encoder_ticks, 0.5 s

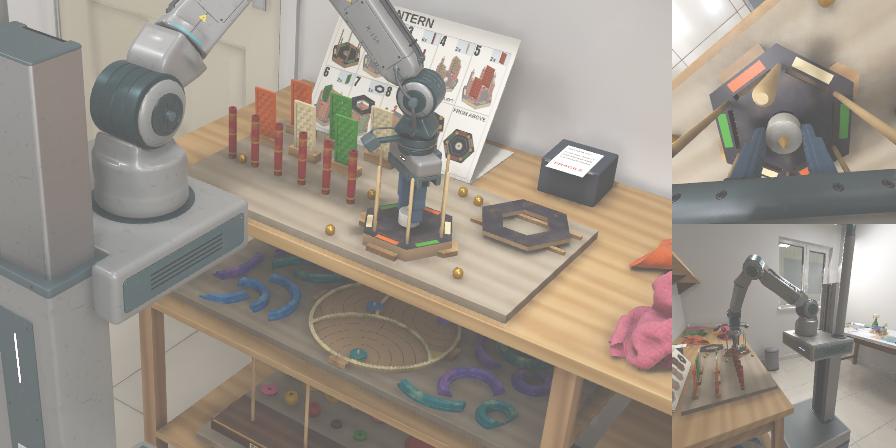R joints -1 52 -42 110 55 41 -45, 470 -249 72, 0 0 -100, 50 87 0, 36. Torso joints 586. Base. Camera -1044 -1118 1027, 72 49 -50, 58 -81 5
2040,2641,1569,3299,2671,2510,1531,36,586,0,0,2048

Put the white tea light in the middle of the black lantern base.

2049,2652,1583,3297,2682,2498,1523,31,586,0,0,2048
